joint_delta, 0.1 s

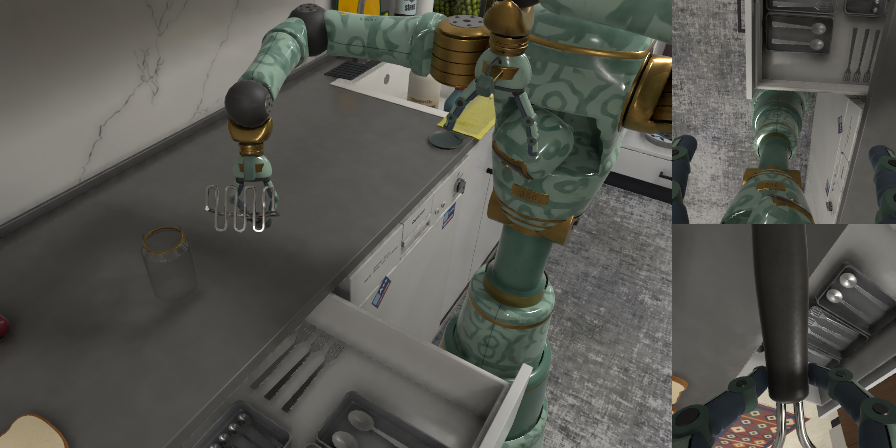R joints 91 85 -95 107 93 -67 -104, 366 -335 399, 25 18 -95, -58 81 0, 14, tips 0 -11 95, 0 14 96. L joints 126 19 -89 98 -55 97 -8, 303 -15 614, 0 0 -100, 0 -100 0, 83, tips 0 50 96, 0 -49 97. Torso joints 533. Camera 837 151 912, -64 -45 -62, -57 82 0

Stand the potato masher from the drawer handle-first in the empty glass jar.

R502528526423548538449486t500528479i500462466
